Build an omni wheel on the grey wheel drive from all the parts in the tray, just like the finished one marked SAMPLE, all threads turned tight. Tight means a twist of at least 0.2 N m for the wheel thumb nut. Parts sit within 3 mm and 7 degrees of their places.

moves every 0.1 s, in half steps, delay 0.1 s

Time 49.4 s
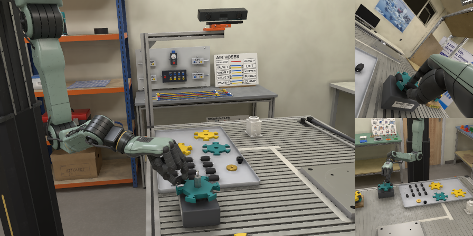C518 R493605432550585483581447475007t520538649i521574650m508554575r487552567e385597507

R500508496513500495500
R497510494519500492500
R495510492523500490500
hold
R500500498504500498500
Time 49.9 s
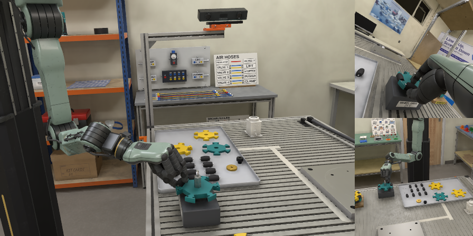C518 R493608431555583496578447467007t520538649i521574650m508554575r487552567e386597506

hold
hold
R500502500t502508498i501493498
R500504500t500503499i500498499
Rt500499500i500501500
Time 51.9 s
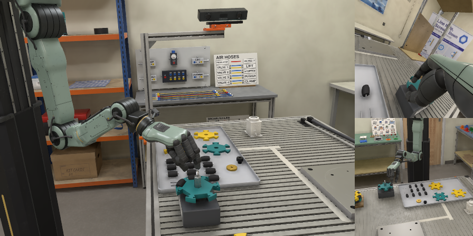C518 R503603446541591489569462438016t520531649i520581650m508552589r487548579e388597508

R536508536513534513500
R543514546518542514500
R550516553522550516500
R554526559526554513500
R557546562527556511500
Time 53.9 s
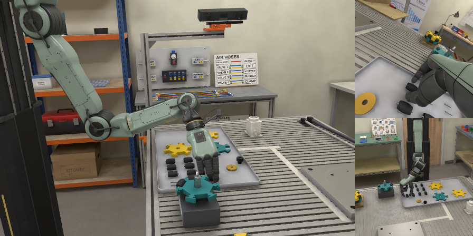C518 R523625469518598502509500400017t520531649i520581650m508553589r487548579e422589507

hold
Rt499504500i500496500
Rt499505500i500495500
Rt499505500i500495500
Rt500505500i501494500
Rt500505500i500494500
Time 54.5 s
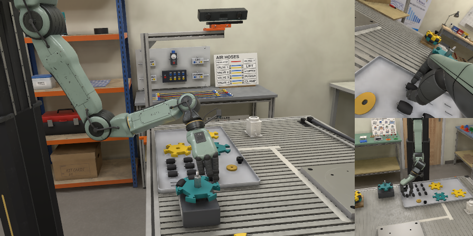C518 R523625469518598502509500400010t519536649i521577650m508553589r487548579e422589507

Rt500501500i500499500
Rt501504498i501495498m500500499
Rt501509497i501491497m500500496r500500497
Rt501512496i502489496r500500496
Rm500500496
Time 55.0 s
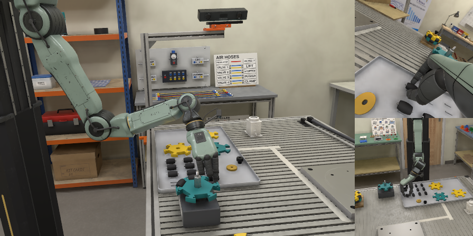C518 R523625469518598502509500400007t519537648i521573650m508553587r487548578e422589507

R500496500m500500496r500500497
R500490500m500500496r500500497
R500478500500498502500m500500496r500500497
R500462500502496500500m500500496r500501497
R499444488508486499500r500501497
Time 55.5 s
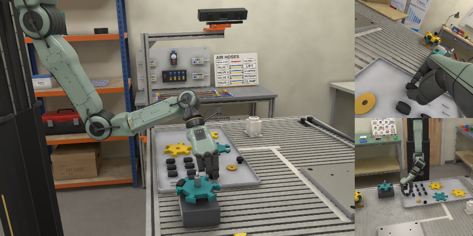C518 R522623469517598502510500400006t519538648i521573650m508553582r487548573e422589507

R496426464516468498500t502511497m500500497r500501497
R498428442522454498500m500500497r500501497
R496446428526450499500
R498462420528448503500
R499474416529444505500m500501499r500502499
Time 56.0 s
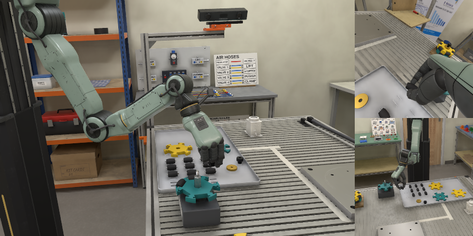C518 R522605457513596526545518412006t519538648i521573650m508553577r487550568e425587497

R499480414527444507500
R500486424523452508500
R501488436519462510500
R500490442515466510500
R500492448511470509500
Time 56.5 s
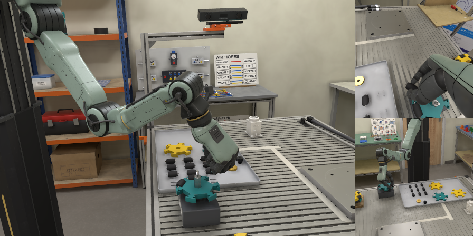C518 R521601437487587547575540447007t519538648i521573650m508554576r487552568e436572472

R501498454509476507500
R502500458507480507500
R500500458507482505500
R500502460505482506500
R501512468503486506500
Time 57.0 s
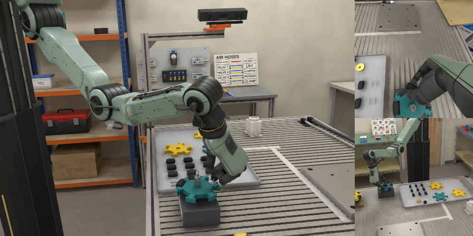C518 R520600425470581550581549470007t519538648i521573650m508554576r487552568e445555458

R502524478502490504500
R499520488500494502500
R500506496
hold
hold
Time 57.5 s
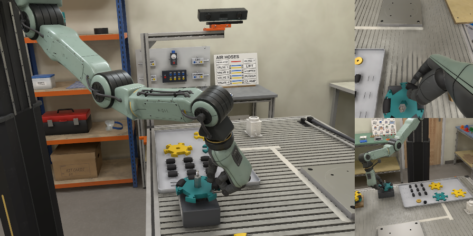C518 R520604420464579549582552476007t519538648i521573650m508554576r487552568e449544452

R500506500498504500500
R500512500496508502500
R498510498
R498506498498500502500
R500506500492500503500
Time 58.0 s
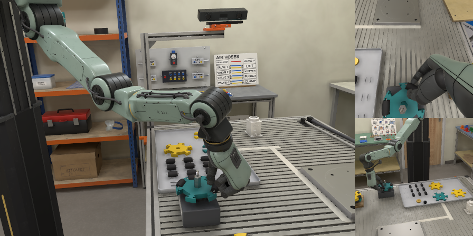C518 R519606420465580549580553472007t519538648i521573650m508554576r487552568e448546453

R502506504485500506500
R503508508479500508500
R503508508479500508500
R500504504487500505500
hold
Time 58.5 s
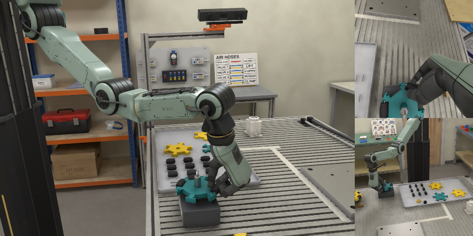C518 R520608421460584538578552465007t519538648i521573650m508554576r487552568e449551458

R500500500
hold
Rt502508498i501493498
R500500500t501503499i500497499
R500502500t500499500i500501500
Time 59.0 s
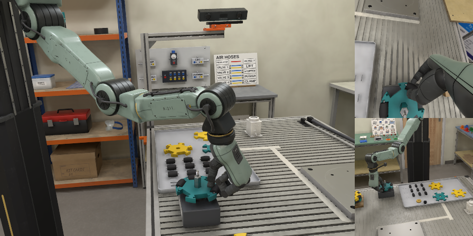C518 R520608421460584536577552464007t520538648i521573650m508554576r487552568e449551459

hold
Rt500499500i500501500
Ri500501500
Rt500497500i500503500
R500496500t500497500
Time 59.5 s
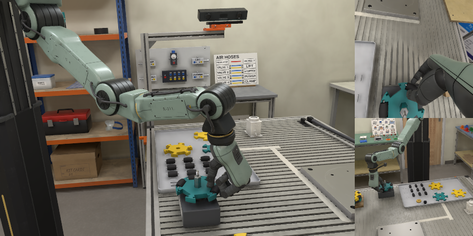C518 R520608421460584536577552464010t519536648i521575650m508554576r487552568e449551459

R500490500t500497500i499503500m500498504r500498504
R502476504500502500500t500498500i499503500m500499507r500499506
R503466510500504498500m500500507r500499506
R497472524497510494500m500500504r500499507
R488486541497516492500m500500503
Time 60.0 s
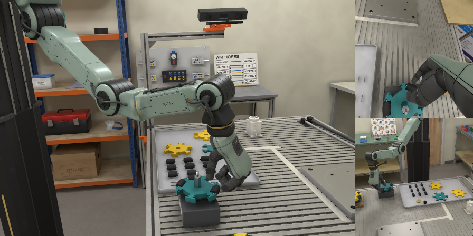C518 R520603421461585536577552462015t519533648i521580650m508553582r487551573e449552460

R485494550499518492500m500500503r500498505
R485496550499518492500
R481500552497522490500m500500503
R480502556497528488500
R478504561497530488500m500500503
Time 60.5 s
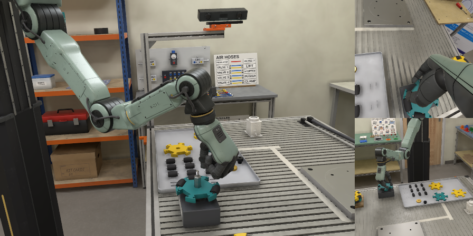C518 R517601436478590539572542445015t519532648i520581650m508553587r487548580e440569470

R478504561495530488500
R477506569493534487500
R476508577488540483500
R473510583486544481500
R473514583486542483500
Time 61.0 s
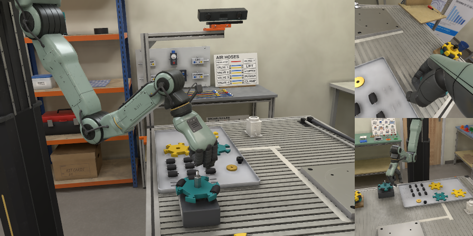C518 R511602454505594533554525420015t519532648i520581650m508553589r487548580e425585488

R473520583484540486500
R475524583485540488500
R478540581483540490500
R480562577483538490500
R486566554487528493500
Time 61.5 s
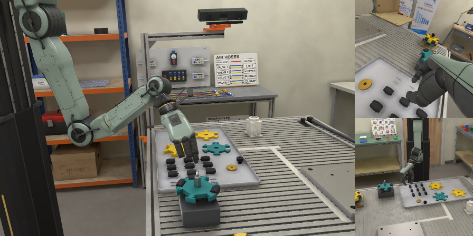C518 R505610476527596511520505402015t519532648i520581650m508553589r487548580e406594507

R494556523494516497500
R500536504498506498500
hold
hold
hold
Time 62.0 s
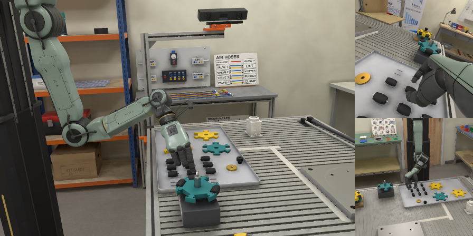C518 R504620480531595503509500400015t519532648i520581650m508553589r487548580e398596511

hold
hold
R500512498
R500522498
R498522500
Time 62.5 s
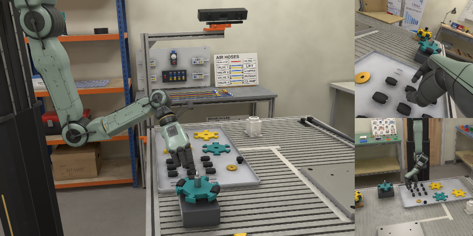C518 R504622480531595503509500400015t519532648i520581650m508553589r487548580e398596511

R498516500
R500512500
R500508500
hold
hold
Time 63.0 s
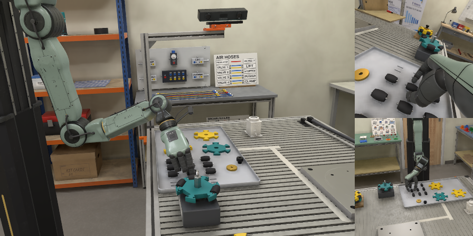C518 R504626480531595503509500400015t519532648i520581650m508553589r487548580e397596511

hold
Rt500502500i500498500
Rt500504500i500496500
hold
Rt500503500i500496500
Rt500503500i500496500
Ri500496500
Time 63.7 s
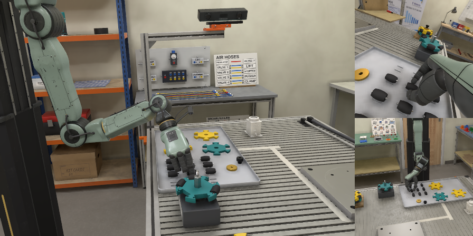C518 R504626480531595503509500400009t519536648i521576650m508553589r487548580e397596511

Rt500500501i500501500
Rt500502499i500497499r500500499
Rt501507498i501492498m500500497r500500497
Rt501510497i502489497m500500496r500500496
R500496500
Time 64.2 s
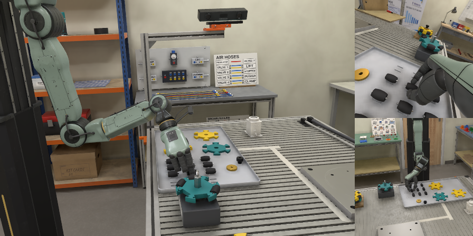C518 R504626480531595503509500400007t520537648i521574650m508553587r487548578e397596511

R500490500t501511497i502490497m500500496r500500496
R500476500m500500496
R500456500m500500496r500500497
R500436482506498499500m500500496r500501497
R503416453512498499500
